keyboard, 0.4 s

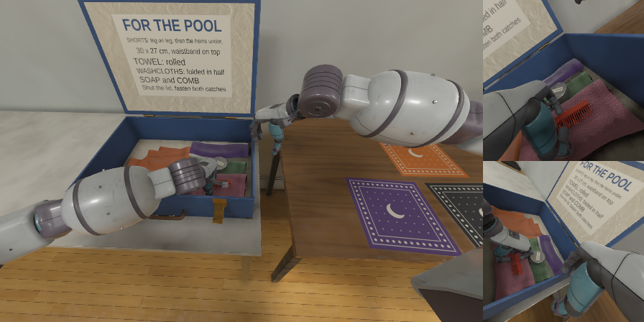R 82 413 442, -1 100 -1, -60 0 80, 63, tips 22 17 153, 30 100 155, 6 100 155. L -117 601 405, 1 100 3, -5 3 -100, 17, tips 24 -32 133, 26 -83 135, 9 -56 81. Base. Head -17 49. Camera 632, 0 75 66, 100 0 0

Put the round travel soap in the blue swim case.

L> f5 x4
